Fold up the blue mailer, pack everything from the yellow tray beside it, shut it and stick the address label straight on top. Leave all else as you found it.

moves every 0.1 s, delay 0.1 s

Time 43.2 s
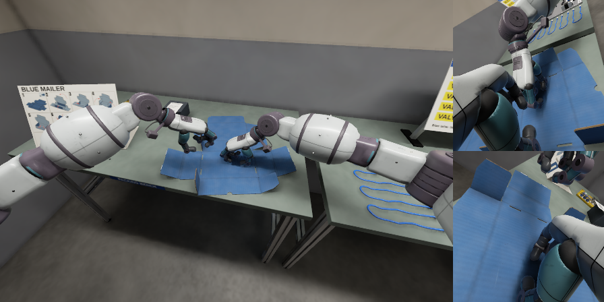C544 R511643379499600501403498525018t524531633i525586635m508554593e624577304 L475617373514599504406514469019t524469634i525414635m508446593e363583288

Lt501531519i496467517
Lt500534514i498467510
Lt499530504i500475501
Lt497516499
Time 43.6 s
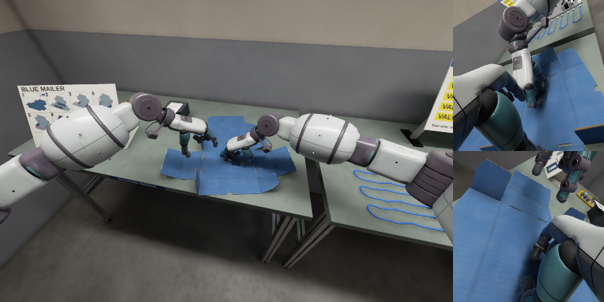C544 R511643379499600501403498525018t524531633i525586635m508554593e624577304 L475617373514599504406514469075t524506653i521375653m508446593e363583288

Lt497508498
hold
hold
hold
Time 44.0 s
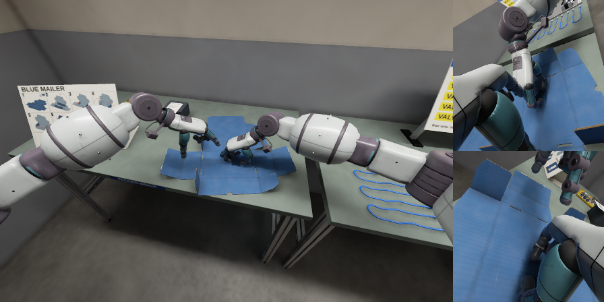C544 R511643379499600501403498525018t524531633i525586635m508554593e624577304 L475617373514599504406514469085t521514651i522371653m508446593e363583288

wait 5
Ri499506503
hold
hold
R500497500 L513509503499499503500t500491502i499510502
R502485501 L526516505498498507500t500487502i499514502
R508476508500498501500i499501501e505488501 L532518506498498508500t500485501i500515501
R517470516501497505500i501496498e508488498 L531517506498498508500t500487500i500511500
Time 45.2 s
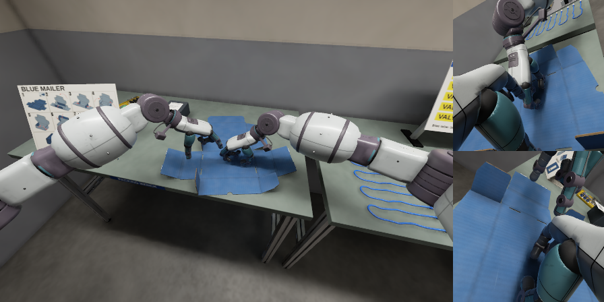C544 R511641379500600500403500525021t524531633i524591638m508554593e625575304 L481621373509600503406509467073t521507653i521381655m508446593e368584292

R522468521501495508500i501496497 L529520504498498507500t500490500i500500499
R527469525502494509500i501497497 L525519504499499506500t500496500i499500500
R533480529502495509500 L515520503499499504500t500497500i500503500
R536491531501495508500i500499500 L507521501i500501500
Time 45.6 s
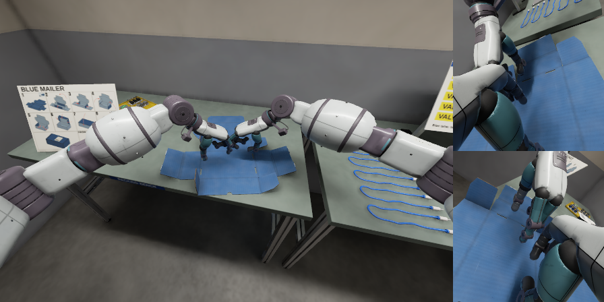C544 R520627388489599502402489518019t524531633i525586635m508554593e627573302 L492628375499600500406499465055t522493653i521390654m508446593e378586301

R537498532501496507500 L501522500
R536501531501496507500e493506503 L499522500i500499500
R536506527501497508500e492508503 L500516500
R534511522501498510500e491512501 L501512500
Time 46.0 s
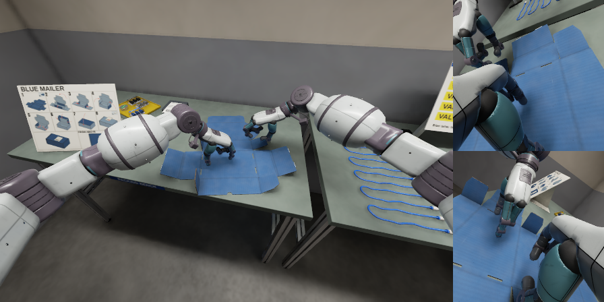C544 R536625401477597503403477511018t524531633i525586635m508554593e626576302 L494637375497600499407497464053t522492653i521392654m508446593e381590301

R529521513501499512500e493520496 L500509500
R521529504502500514500e495527492 L499511500
R508532500501500513500e493528492 L499514500
R496526501501500510500e489523496 L499517500
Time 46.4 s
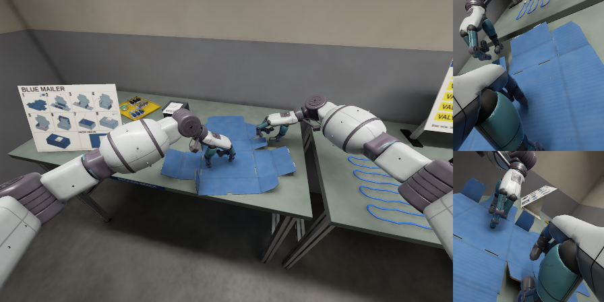C544 R548634408457590504410457509018t524531633i525585635m508554593e622587301 L494640376499600501407500464052t522492653i521393654m508446593e381592300

R486517502501500506500e490515499 L499518500
R480507502
R477497502 Li501497500
R476488502 Li501497501
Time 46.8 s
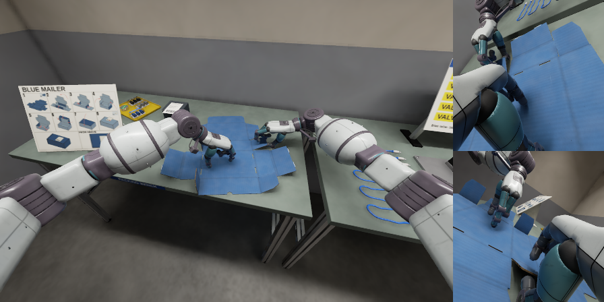C544 R541639408450587505414450508018t524531633i525585635m508554593e618592302 L494640377500600501407500464053t521493653i521394654m508446593e381592301

R476480502500500501500
R475479502500500502500 Li501496501
R471484502500500502500e496497505
R468491502500500503500e492499506
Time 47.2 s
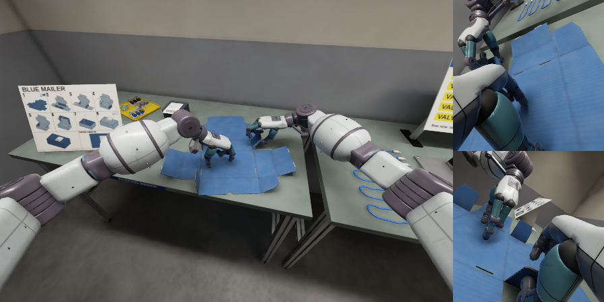C544 R532631408449586505414449508019t524530634i525585635m508554593e618591303 L494640377500600501407500464052t521492653i521394655m508446593e381592300

R467500502500500503500e488505505 Li502495500
R468508502500500503500e485509504
R474515502500500503500e486511503
R480517502 L499518500t499500501i501495500
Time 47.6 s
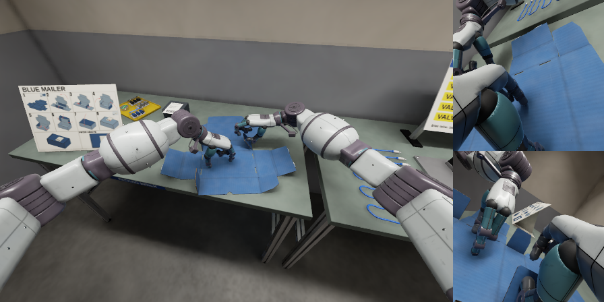C544 R518630407446584505416446507019t524530633i525585635m508554593e613592305 L494640377500600501407500464052t522492653i521393655m508446593e381592300

R487517502 Li501495500
R491514503500501501500 Li501494500
R495513503
R495513502
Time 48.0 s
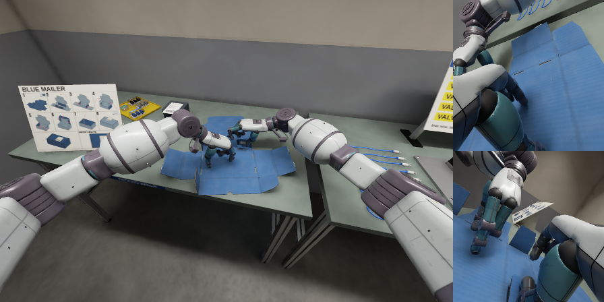C544 R511636408444583506417444508018t524531633i525585635m508554593e608596306 L494640377499600501407500464052t522492654i522393655m508446593e381592301

R496513502
R497510502 Li501494500
R497500502 Lt499501499
R497487502499499501500t501499500 Li501493500
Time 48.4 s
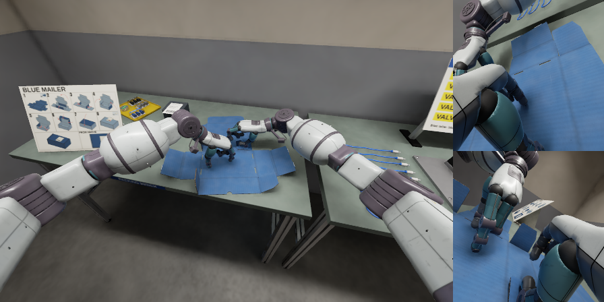C544 R510636408446584506416446508018t524531633i525585635m508554593e608596307 L494640377499600501407500464052t521491654i521393655m508446593e381592301

R500475503e508487503 L499518500t499502499
R505469503500500498500
R511469502499500495500
R513469499499500493500
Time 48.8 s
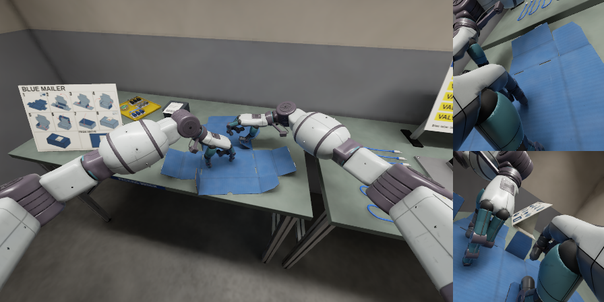C544 R511627407448585505415447508019t525531633i525585635m508554593e611590307 L494640376500600501407500464052t522491653i522392655m508446593e381592300

R518484484499500493500
R521500467499500495500e537490478
R524507459499500496500 Li500493500
R524507458499500496500 Lt498503501
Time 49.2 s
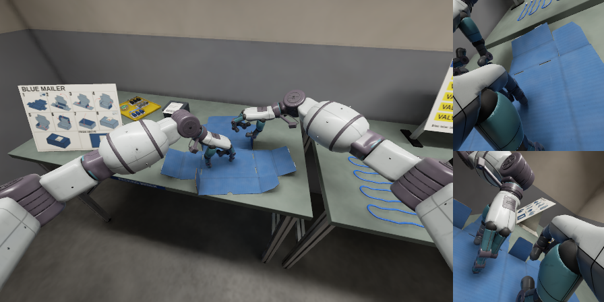C544 R519619397457590505410457509019t525531633i525585635m508554593e627582299 L494640376500600501407500464052t522492653i522392655m508446593e381592300

R522508458498499496500
R522508458498499496500e533490470
R523507458499499496500e533487469
R523507458499499496500e531488468 Lt499503500i500495500
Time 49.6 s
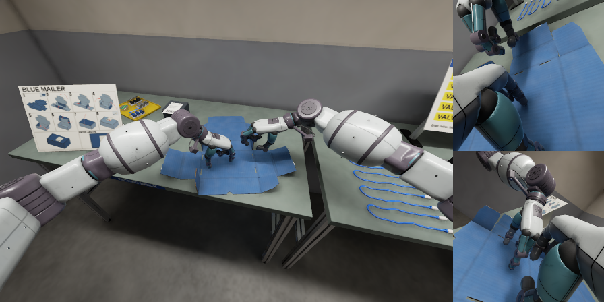C544 R528621380462593505408462509019t525531633i525585635m508554593e639580289 L494640376500600501407500464052t521492654i521393655m508446593e381592300

R522508458498500496500e528489468 Lt500498500i501502500m500500498
R522507459498500496500e526487467 Lt500493500i501507500m500501496
R523509461498499497500e524488467 Lt500490500i501509500
R523512466 Lt500491499i501508500m501500496
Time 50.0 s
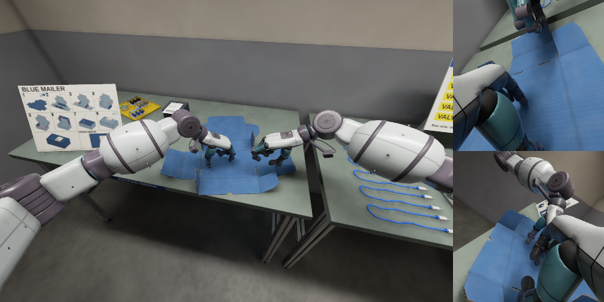C544 R538624361469595504406468509019t525531633i525585635m508554593e651574274 L494640376500600501407500464052t521492654i521394655m508446591e381592300

R523521479500500506500 Lt500492499i501505500m501500496
R522529494501500513500 Lt500495500i501504501m500500496
R512534501500500515500 Lt500497500i501502500m500500496
R500531503500500512500 Lt500498500m500499497
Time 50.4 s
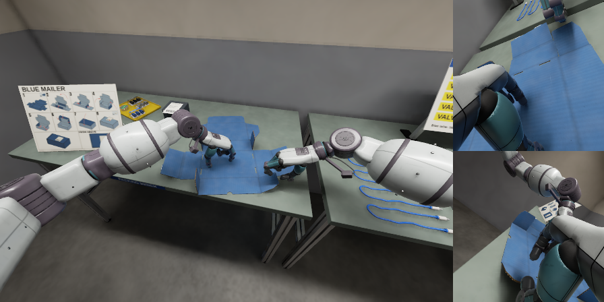C544 R547631350461592505408461509019t525531633i525585635m508554593e658575261 L494640377500600501407500464051t521491653i521393654m509446586e381592301

R487520503500500507500e492517502 Li501500500m500499500
R479508503500500503500e492509508 Lt500499501m500500502
R476496502e494503510 Lm500500504
R476488502t499500501e496500510 Li500500501m500500504
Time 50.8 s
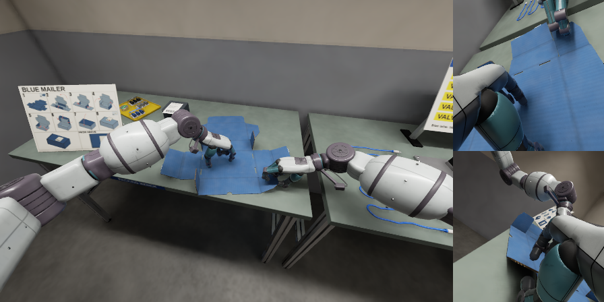C544 R542639350450587505414450508019t525530633i525585635m508554593e655583261 L494640377499600501407500464051t521491653i521393654m509446585e381592301

R477481502500500501500e497498510
R475479502500500502500e496498511 Lm500500502
R471484502500500502500t500501500 Lt500500499i501499500m500500502
R467490502500500503500t500501499
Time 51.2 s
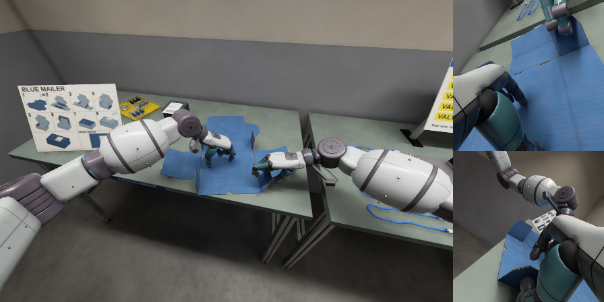C544 R532631350449586505414449508020t524530634i525585635m508554593e654582264 L494640376499600501407500464051t521491654i521394654m509446589e381592301

R466501502500500503500
R468508502500500503500t501502499 Lm500500501
R474514501500500503500e487513510
R480517501 Lt500500501
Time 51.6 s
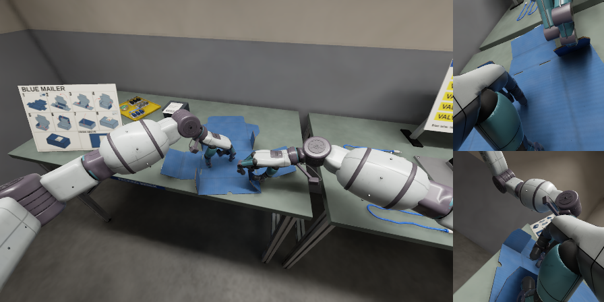C544 R518629350446584505416446508019t524530633i525585635m508554593e648587270 L494640376500600501407500464051t521491653i521393654m509446590e381592300

R487516502
R492515502500500501500
R494513502
R495513502
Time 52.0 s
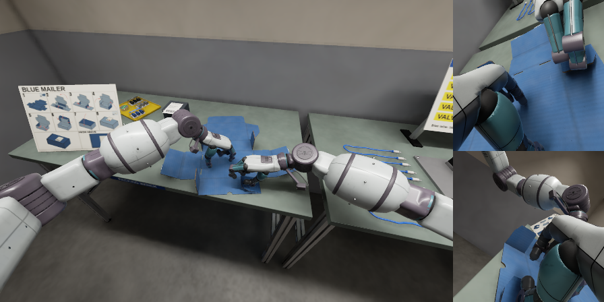C544 R512636350445583505417444508018t525531633i525585635m508554593e644592273 L494640377499600501407500464051t521491653i521394654m509446591e381592301

R496512502
R497510502
R501502502499500500500t500499501
R506494502499500498500
